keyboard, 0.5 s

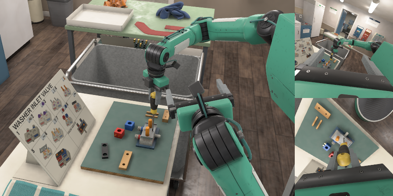R 58 797 1139, 0 100 0, 61 0 -79, 31. L 126 433 662, -8 7 99, 97 -21 9, 110. Base. Camera 1028, 2 57 82, 100 -4 0

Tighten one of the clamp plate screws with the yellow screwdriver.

R> f1 s1 e61 x9
